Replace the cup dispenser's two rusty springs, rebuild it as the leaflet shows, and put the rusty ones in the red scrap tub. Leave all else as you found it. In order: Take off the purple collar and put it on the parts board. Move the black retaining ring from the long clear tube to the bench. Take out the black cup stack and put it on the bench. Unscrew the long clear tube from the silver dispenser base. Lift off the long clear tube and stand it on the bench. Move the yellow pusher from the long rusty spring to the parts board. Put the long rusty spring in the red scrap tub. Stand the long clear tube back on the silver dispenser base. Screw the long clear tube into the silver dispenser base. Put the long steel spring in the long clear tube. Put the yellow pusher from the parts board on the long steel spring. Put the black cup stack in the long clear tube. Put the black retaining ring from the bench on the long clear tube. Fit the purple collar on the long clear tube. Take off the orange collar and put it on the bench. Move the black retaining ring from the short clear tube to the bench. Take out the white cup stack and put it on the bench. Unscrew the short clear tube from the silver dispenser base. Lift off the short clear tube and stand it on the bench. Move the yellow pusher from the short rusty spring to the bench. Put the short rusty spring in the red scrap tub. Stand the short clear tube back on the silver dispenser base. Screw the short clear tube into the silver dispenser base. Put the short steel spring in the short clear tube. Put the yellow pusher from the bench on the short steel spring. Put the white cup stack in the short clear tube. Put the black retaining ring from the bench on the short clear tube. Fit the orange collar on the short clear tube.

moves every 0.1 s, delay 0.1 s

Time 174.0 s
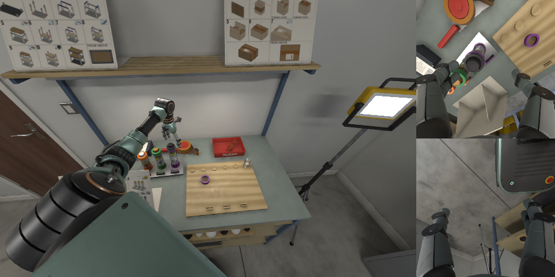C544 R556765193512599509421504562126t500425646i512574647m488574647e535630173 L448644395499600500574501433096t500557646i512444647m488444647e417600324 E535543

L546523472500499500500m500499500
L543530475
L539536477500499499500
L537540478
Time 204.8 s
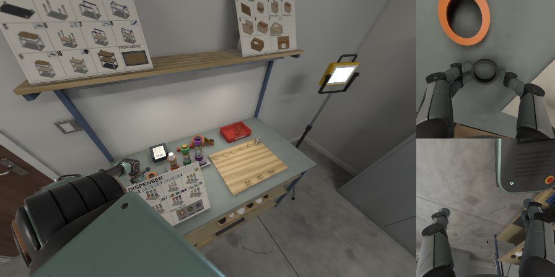C544 R556765193512599509421504562126t500425646i512574647m488574647e535630173 L396709358500600500577500436045t500531646i512470647m488469647e392601295 E535543

L500493499t500503500i500496500m500496500
L500485500t500509500i500491500m500490500
L505474504t500513500i500487500m500487500
L512464509m500490500
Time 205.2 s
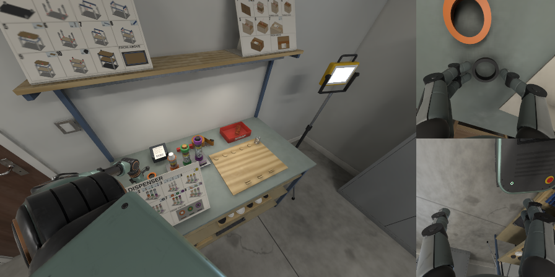C544 R556765193512599509421504562126t500425646i512574647m488574647e535630173 L396706358500600500579500438054t500536646i512465647m488464647e389598295 E535543

L522459516500501500500t500506500
L530460523
L535463528500502500500
L538464531
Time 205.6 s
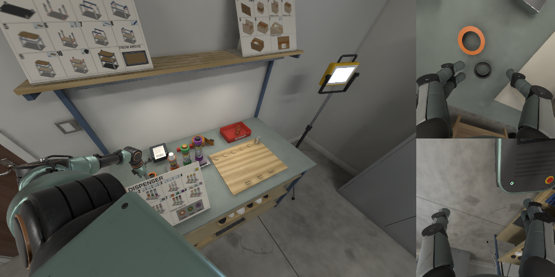C544 R556765193512599509421504562126t500425646i512574647m488574647e536630173 L404691364500600501578501438074t500546646i512455647m488455647e386585302 E535543

L539466531
L539467531500501499500
L538468529
L538468530500501500500
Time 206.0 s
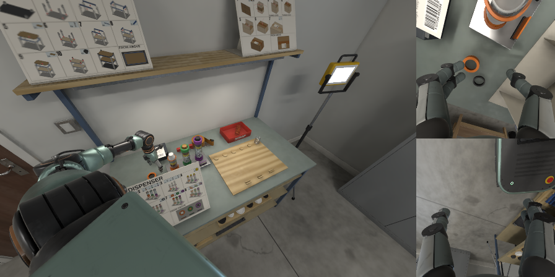C544 R556765193512599509421504562126t500425646i512574647m488574647e535630173 L420676378500600501577500436074t500546646i512455646m488455647e392591308 E535543

L535469528
L532472524
L524477518
L516484511
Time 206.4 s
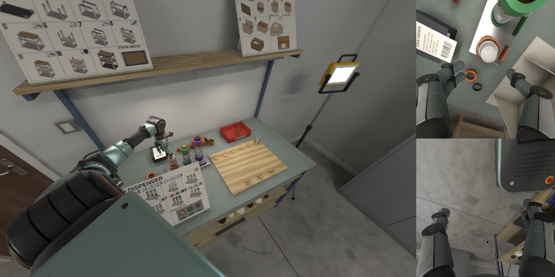C544 R556765193512599509421504562126t500425646i512574647m488574647e535630173 L434663390500600500576500435074t500546646i512455646m488455647e405600315 E535543

L508491505
hold
L500498499
hold
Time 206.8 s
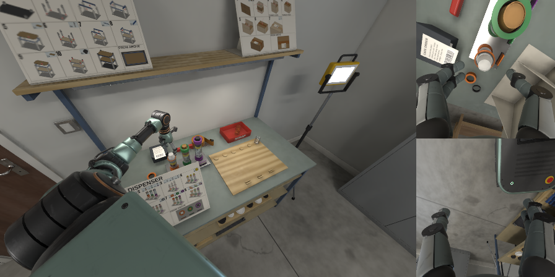C544 R556765193512599509421504562126t500425646i512574647m488574647e535630173 L439659393500600500576500435074t500546646i512455646m488455647e411602318 E535543

hold
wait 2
L500498498
hold
hold
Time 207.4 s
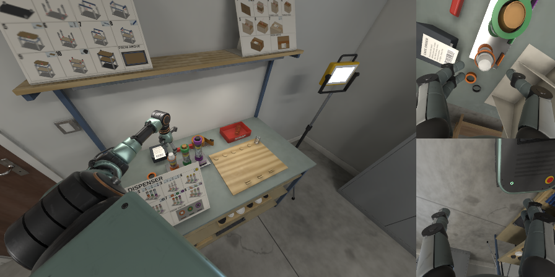C544 R556765193512599509421504562126t500425646i512574647m488574647e535630173 L439659393500600500576500435074t500546646i512455646m488455647e411602318 E535543

L500510498t500499500i500502500m500502500
L500520498t500490500i500510500m500510500
L500524498t500488500i500512500m500512500
L500521499t500488500i500512500m500512500
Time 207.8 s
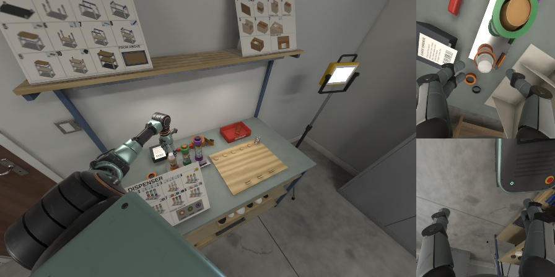C544 R556765193512599509421504562126t500425646i512574647m488574647e535630173 L439664393500600500576500435070t500544646i512458647m488457647e412603318 E535543

L500514499t500488500i500512500m500512500
L500507499t500488500i500512500m500512500
Lt500487500i500512500m500512500
L501500498t500487500i500512500m500512500
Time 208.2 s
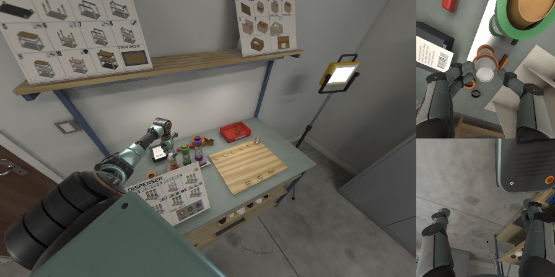C544 R556765193512599509421504562126t500425646i512574647m488574647e535630173 L438670393500600500576500435039t500528646i512473647m488472647e415606317 E535543

Lt500497499i500502499m500502499
Lt500495498i500503499m500504499
Lt500492496i500505497m500506497
Li500506498
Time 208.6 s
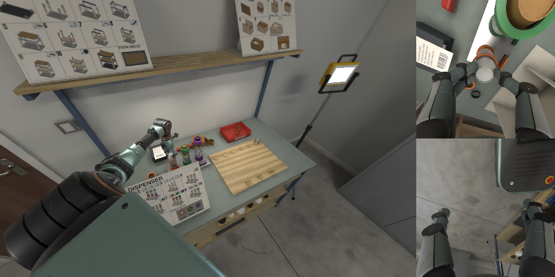C544 R556765193512599509421504562126t500425646i512574647m488574647e535630173 L439671393500600500576500435026t500522646i512478647m488478647e415606317 E535543

L500497499t500491497i500507498m500507498
L500490499
L500480499
L500470499
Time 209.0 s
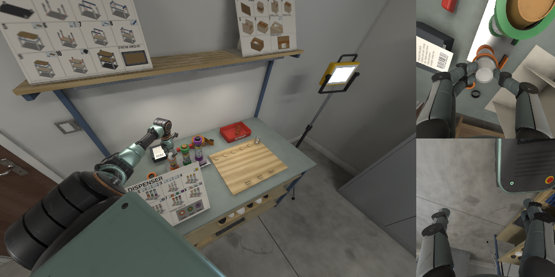C544 R556765193512599509421504562126t500425646i512574647m488574647e535630173 L439669393500600500576500435025t500521645i512479646m488479646e414606317 E535543

L500464497
L501465492499502500500
L501472485499506500500
L498488473499515500500
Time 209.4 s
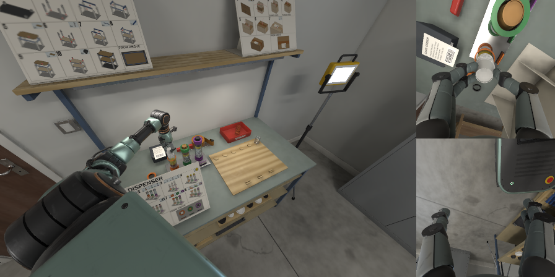C544 R556765193512599509421504562126t500425646i512574647m488574647e535630173 L439657392500600500576500435024t500521645i512479646m488479646e409600318 E535543

L494506463499524500500
L489523457499533500500
L485533458499539499500
L482540462499541499500
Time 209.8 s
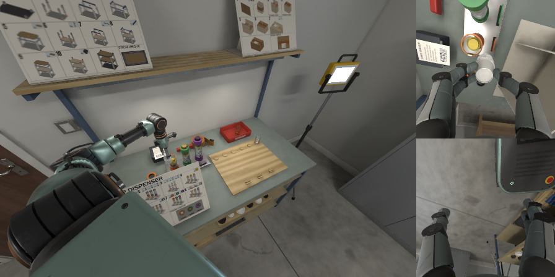C544 R556765193512599509421504562126t500425646i512574647m488574647e535630173 L436658378499600500550500414024t500521645i512479646m488479646e394589312 E535543

L480543467500541499500
L477546472500539499500
L477546476500535499500
L480544481501526499500
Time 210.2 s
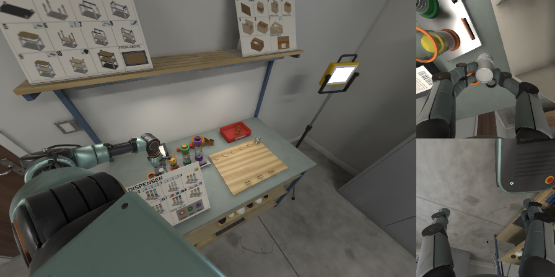C544 R556765193512599509421504562126t500425646i512574647m488574647e535630173 L427677364500600499492499400024t500521645i512479646m488479646e387583306 E535543

L484540486501517500500
L491529493501508500500
L497520497500503500500
L501510499
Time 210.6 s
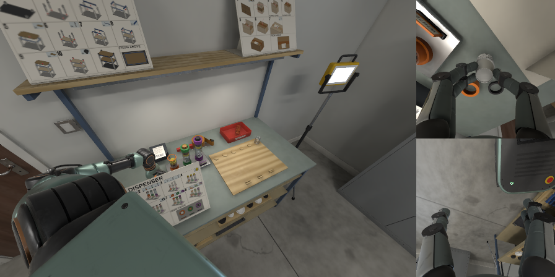C544 R556765193512599509421504562126t500425646i512574647m488574647e536630173 L421694359501600500466500406024t500521645i512479646m488479646e389595298 E535543

hold
hold
hold
hold
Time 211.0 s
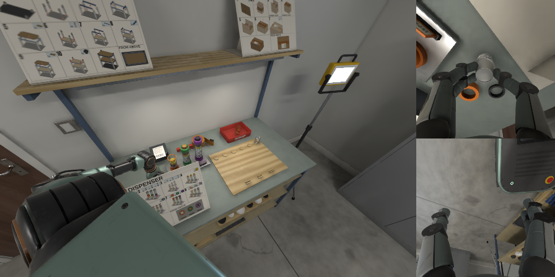C544 R556765193512599509421504562126t500425646i512574647m488574647e535630173 L420697359501600500465500406024t500521645i512479646m488479646e390599296 E535543

hold
hold
L501499500
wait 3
L500500500500501500500t500496499i500503499m500504499
L500500500500503500500t500501500i500501500m500501500
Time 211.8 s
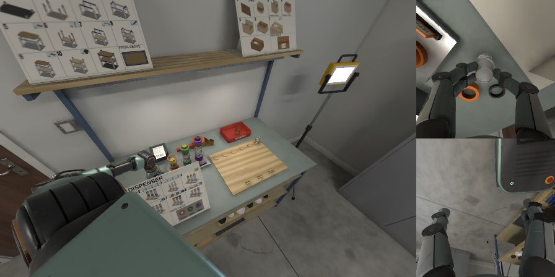C544 R556765193512599509421504562126t500425646i512574647m488574647e535630173 L420697359501600500465500406024t500521645i512479646m488479646e390599296 E535543

L501499500500503500500t500501500i500498500m500498500
L501498500500503500500t500502500i500497500m500497500
L500491499t500503500i500496500m500496500
L500483499t500509500i500492500m500492500
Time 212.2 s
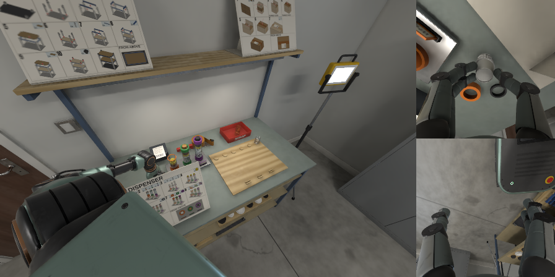C544 R556765193512599509421504562126t500425646i512574647m488574647e535630173 L420696359501600500461500408029t500523645i512477646m488477646e390599297 E535543

L501476501500505501500t500516500i500484500m500484500
L502472503500511500500t500514500
L504474507500521500500m500491500
L506477511500530500500t500504500i500496500
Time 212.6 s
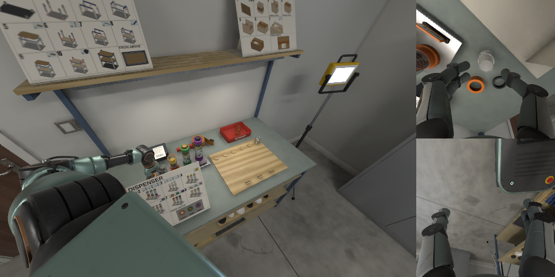C544 R556765193512599509421504562126t500425646i512574647m488574647e535630173 L421686360501600500451500413058t500538645i512463646m488463647e386588301 E535543

L507480513500536500500
L507481514500539500500
L508482515500540500500
L507485515500540500500
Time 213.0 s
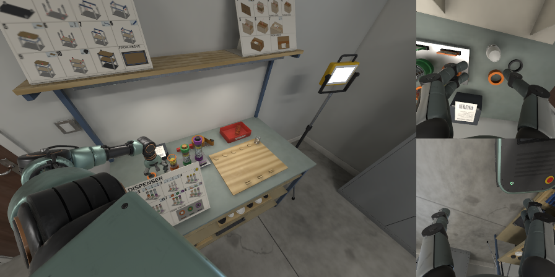C544 R556765193512599509421504562126t500425646i512574647m488574647e535630173 L423678366500600500413500450062t500540646i512461646m488461647e386582306 E535543

L508486516501541500500
L508487516501540500500
L509488515500540501500
L509489516500540501500
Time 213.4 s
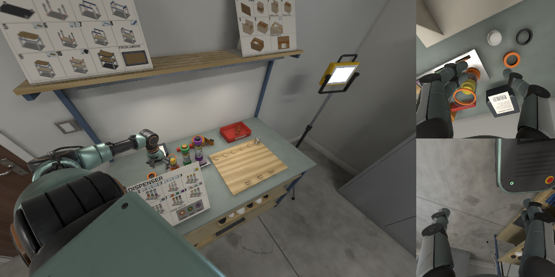C544 R556765193512599509421504562126t500425646i512574647m488574647e535630173 L427673373501600500400501508062t500540646i512461646m488461647e389586308 E535543

L509490516501540500500
L510490516501541500500
L510491517500541501500
L510492517500541501500
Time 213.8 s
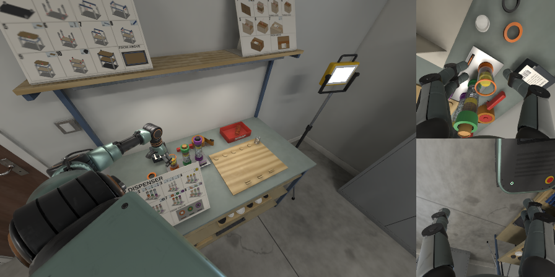C544 R556765193512599509421504562126t500425646i512574647m488574647e535630173 L430669380500600500422500563062t500540646i512461646m488461647e395593310 E535543

L511493517500540500500
L512493518501540500500
L512494517501537500500
L510496515501531501500
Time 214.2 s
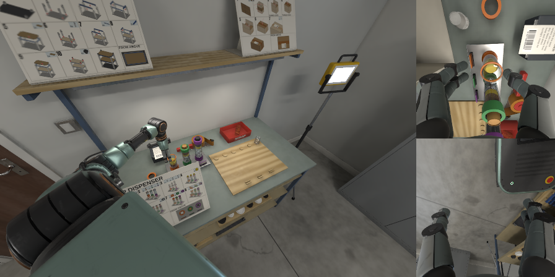C544 R556765193512599509421504562126t500425646i512574647m488574647e535630173 L435666388500600500469500595062t500540646i512461646m488461647e404601314 E535543

L509497512500522501500
L507497510500514500500
L504498505500507500500
hold
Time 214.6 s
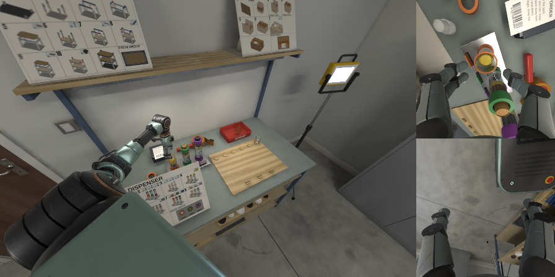C544 R556765193512599509421504562126t500425646i512574647m488574647e535630173 L438665393500600499498501600062t500540646i512461646m488461647e413604318 E535543

hold
hold
hold
hold
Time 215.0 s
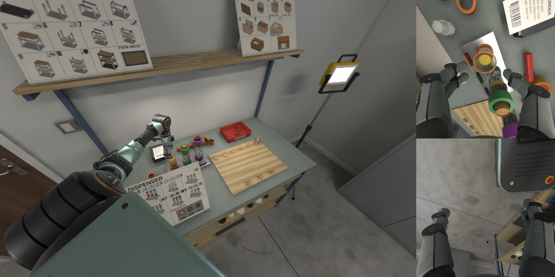C544 R556765193512599509421504562126t500425646i512574647m488574647e535630173 L438665394500600500499500600062t500540646i512461646m488461647e414604318 E535543

L500498498
hold
hold
hold
L501506498
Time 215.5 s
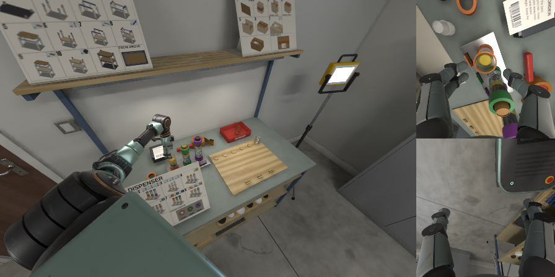C544 R556765193512599509421504562126t500425646i512574647m488574647e535630173 L438665393500600500499500600062t500540646i512461646m488461647e413604318 E535543

L501514498
L500524499
L499529499501499500500
L500533499
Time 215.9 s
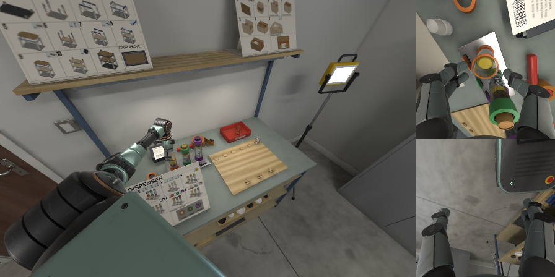C544 R556765193512599509421504562126t500425646i512574647m488574647e535630173 L438673393500600500499500600062t500540646i512461646m488461647e416606318 E535543

L500531499
L501524499
L501516499
L500507499
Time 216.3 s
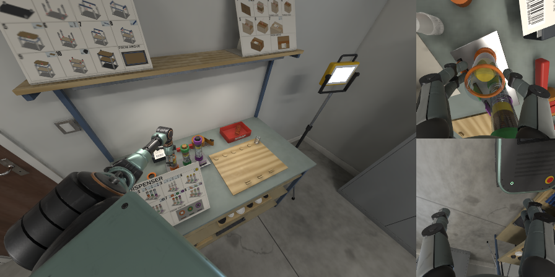C544 R556765193512599509421504562126t500425646i512574647m488574647e535630173 L438685393500600500498500600062t500540646i512461646m488461647e421610317 E535543

hold
hold
hold
Lt500496500i500504500m500504500
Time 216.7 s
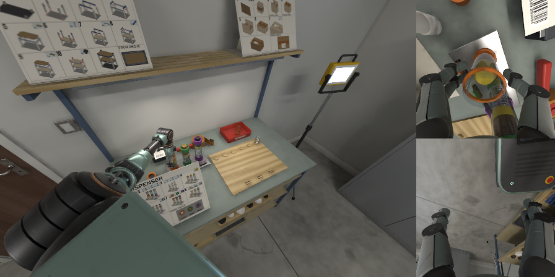C544 R556765193512599509421504562126t500425646i512574647m488574647e535630173 L438687393500600500498500600062t500540646i512461646m488461647e423611317 E535543

Lt500488500i500512500m500512500
Lt500488500m500512500
Lt500488500i500512500m500512500
Lt500497499i500502500m500503499
Lt500487496i500508498m500509497
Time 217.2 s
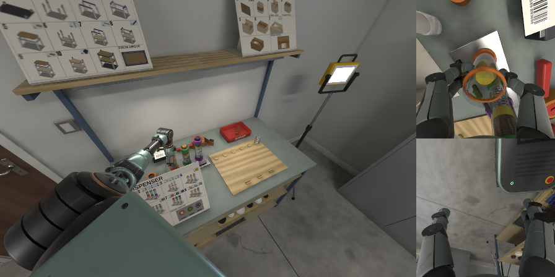C544 R556765193512599509421504562126t500425646i512574647m488574647e535630173 L438687393500600500498500600044t500531646i512470647m488470647e422611317 E535543

Lt500478492i500515495m500516495
Lt500477492i500517495m500518495
Lt500475492i500519495m500520495
Lt500476492
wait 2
L500498498500497500500
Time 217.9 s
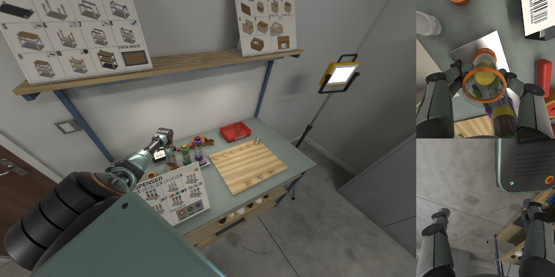C544 R556765193512599509421504562126t500425646i512574647m488574647e535630173 L438687393500600500498500600042t500530645i512471646m488470646e423611317 E535543

L500498498500494500500
L500498498500489500500
L501498498500484500500
L501498498500477500500
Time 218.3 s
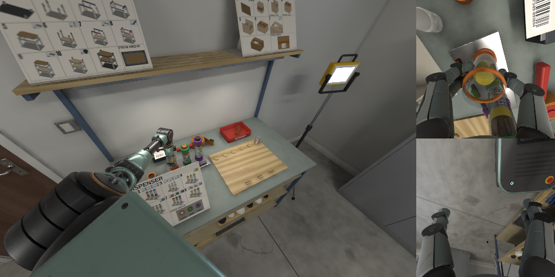C544 R556765193512599509421504562126t500425646i512574647m488574647e535630173 L438687393500600500490500600042t500530645i512471646m488470646e423611317 E535543

L501498498501470500500
L500498498501463500500
L500498498500456500500
L500498498500448500500
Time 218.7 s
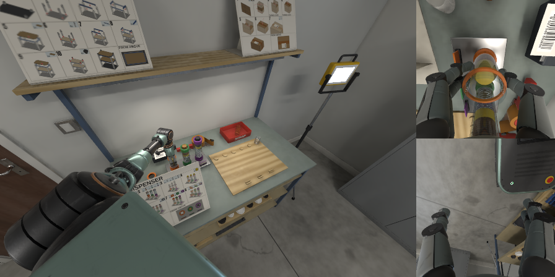C544 R556765193512599509421504562126t500425646i512574647m488574647e535630173 L438687393500600500452500587042t500530645i512471646m488470646e422611317 E535543

L500498498500444500500
L500498498500441500500
L500498498500440500500
L501498498500440500500
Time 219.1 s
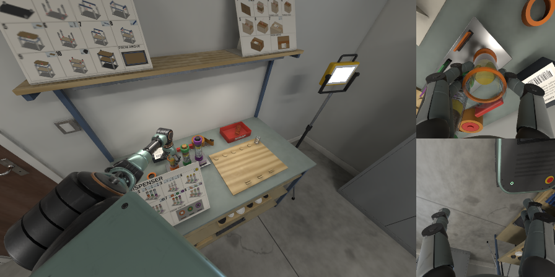C544 R556765193512599509421504562126t500425646i512574647m488574647e535630173 L438687393500600500404500527042t500530645i512471646m488470646e422611317 E535543

L501498498500440500500
L501498498500440500500
L501498498501441500500
L501498499501441500500
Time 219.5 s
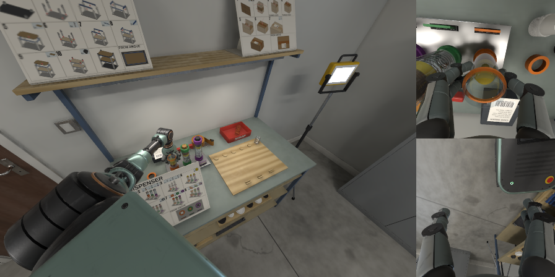C544 R556765193512599509421504562126t500425646i512574647m488574647e535630173 L438687393500600500418500443042t500530645i512471646m488470646e422611317 E535543

L501498499500440500500
L501498499500441500500
L501498499500440500500
L500498499500440500500
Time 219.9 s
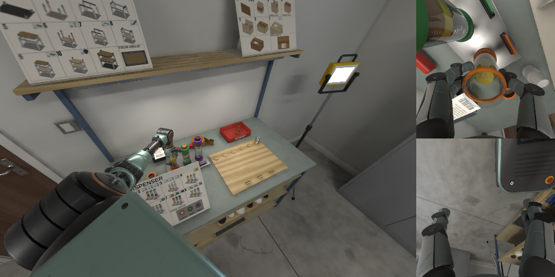C544 R556765193512599509421504562126t500425646i512574647m488574647e535630173 L438686393500600500490500400042t500530645i512471646m488470646e422611317 E535543

L500498499500440500500
L500498499501441500500
L500498499501440500500
L500498499500440500500
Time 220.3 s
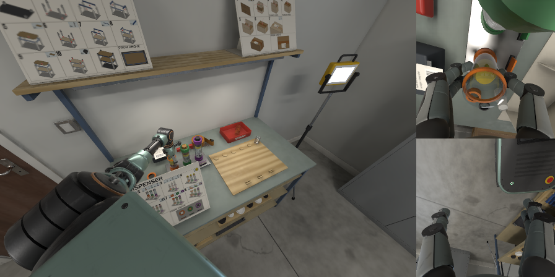C544 R556765193512599509421504562126t500425646i512574647m488574647e535630173 L439686393500600500570500428042t500530645i512471646m488470646e422611317 E535543

L500498499500441500500
L500498499500441500500
L500498499501440500500
L500498499501441500500
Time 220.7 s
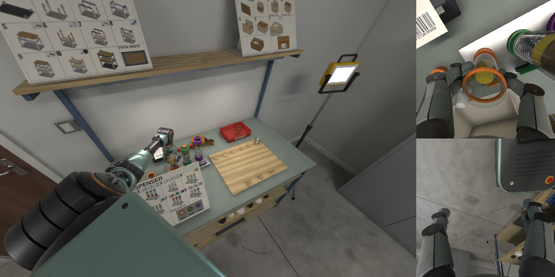C544 R556765193512599509421504562126t500425646i512574647m488574647e535630173 L439686393500600500600500508042t500530645i512471646m488470646e423611317 E535543

L499498499500443500500
L500498499500453500500
L500498498500465500500
L500498498501478500500
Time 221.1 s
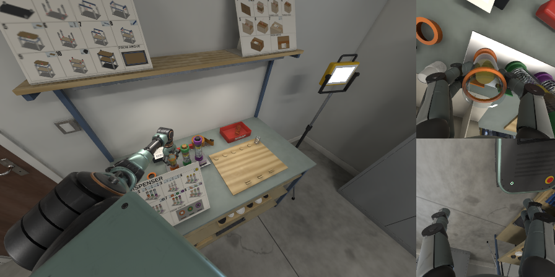C544 R556765193512599509421504562126t500425646i512574647m488574647e535630173 L438686393500600500564500577042t500530645i512471646m488470646e423611317 E535543

L500499498501487500500
L500498498500494500500
hold
hold
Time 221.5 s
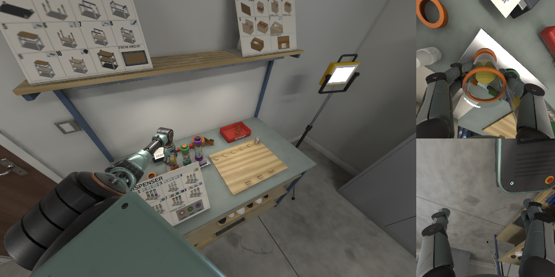C544 R556765193512599509421504562126t500425646i512574647m488574647e535630173 L438686393500600500545500589042t500530645i512471646m488470646e422611317 E535543

L500498499500502500500t500482495i500514497m500515497
L500499498501504500500t500494499i500505499m500505499
L500499498501505500500t500501500i500499500m500499500
L500499499500505500500t500502500i500498500m500498500
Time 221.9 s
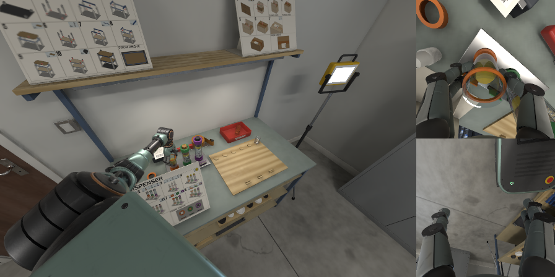C544 R556765193512599509421504562126t500425646i512574647m488574647e535630173 L438686393500600500547500588043t500530645i512470646m488470647e422611317 E535543

L501499499500506500500t500502500i500497500m500497500
L501499499500510500500t500502500i500497500m500497500
L500499499500517500500
L500498499500526500500t500502500
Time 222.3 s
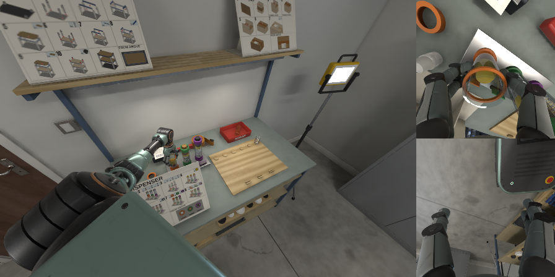C544 R556765193512599509421504562126t500425646i512574647m488574647e535630173 L438686393500600500556500583049t500533645i512467646m488467647e422611317 E535543

L501498498500541500500i500499500
L501498498500553500500
L500499498500557500500i500499500
L500499498500560500500
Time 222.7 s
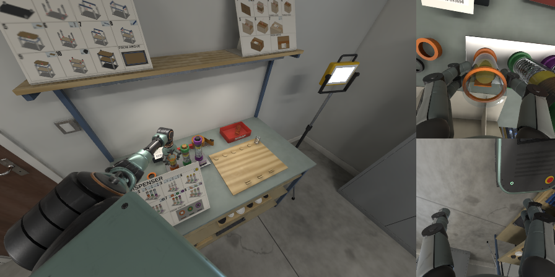C544 R556765193512599509421504562126t500425646i512574647m488574647e535630173 L439686393500600500591500541052t500535645i512466646m488466647e422611317 E535543

L500499499500560500500
L501499499500560500500
L501499498500560500500
L500499498500559500500
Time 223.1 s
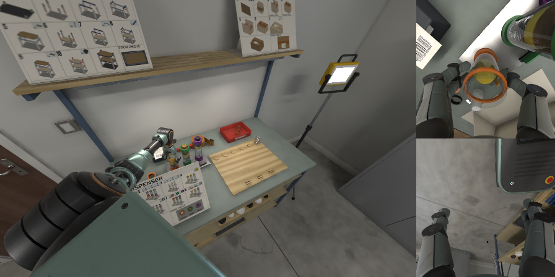C544 R556765193512599509421504562126t500425646i512574647m488574647e535630173 L439686393500600500590500456052t500535645i512466646m488466647e423611317 E535543

L499499498500559500500
L499499498500560500500
L500499498500560500500
L500499499500559500500
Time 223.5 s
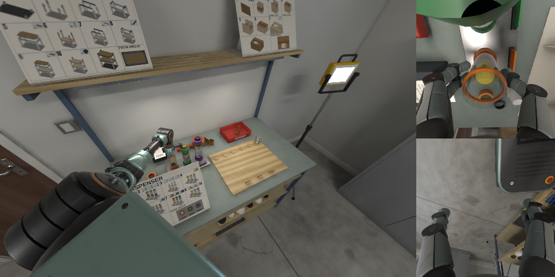C544 R556765193512599509421504562126t500425646i512574647m488574647e535630173 L438686393500600500524500403052t500535645i512466646m488466647e422611317 E535543

L500498499500559500500
L500498499500560500500
L499499499500559500500
L499499499500559500500
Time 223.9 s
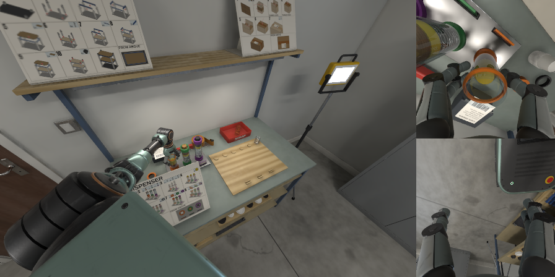C544 R556765193512599509421504562126t500425646i512574647m488574647e535630173 L438686393500600500441500419052t500535645i512466646m488466647e422611317 E535543

L500499499500559500500
L500499499500556500500
L500499499500556500500
L500499500500557500500
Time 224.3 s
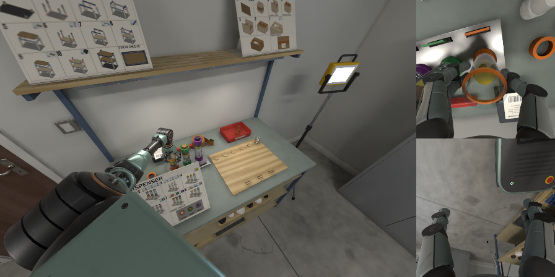C544 R556765193512599509421504562126t500425646i512574647m488574647e535630173 L438687393500600500400500491052t500535645i512466646m488466647e422611317 E535543

L501499500500558500500
L501499499500559500500
L500499499501559500500
L500498499501558500500
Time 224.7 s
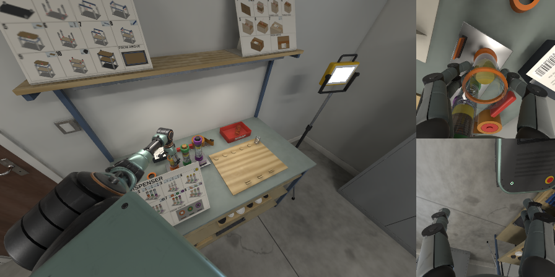C544 R556765193512599509421504562126t500425646i512574647m488574647e535630173 L438687393500600500428500569052t500535645i512466646m488466647e423611317 E535543

L500498499500549500500
L501499499500537501500
L501499499500525500500
L501499499500515500500
